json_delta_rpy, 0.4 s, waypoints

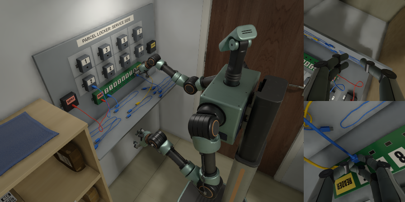R 800 -256 992, 72 -1 -70, 35 88 34, 0, tips 0 -9 144, 12 14 147, -12 -5 139. L 467 205 893, 78 -19 -60, -9 91 -41, 26, tips 0 22 145, 12 -22 147, -12 -21 146. Base. Camera -123 830 1849, 46 -63 -62, -83 -56 -5

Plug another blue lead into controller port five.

{"right": {"position": {"x": 9.2, "y": 0.5, "z": -3.1}, "rotation": {"roll": 0.0, "pitch": -0.1, "yaw": -0.1}, "thumb": {"thumb_x": 0.0, "thumb_y": 31.0, "thumb_z": -21.0}, "index": {"index_x": 0.0, "index_y": -32.1, "index_z": -16.1}, "middle": {"middle_x": 0.0, "middle_y": -9.6, "middle_z": -6.1}}, "left": {"position": {"x": 0.4, "y": -0.2, "z": -0.3}, "rotation": {"roll": 0.0, "pitch": 0.1, "yaw": 0.0}, "thumb": {"thumb_x": 0.0, "thumb_y": 0.1, "thumb_z": 0.0}, "index": {"index_x": 0.0, "index_y": 0.1, "index_z": -0.2}, "middle": {"middle_x": 0.0, "middle_y": -0.3, "middle_z": 0.1}}}
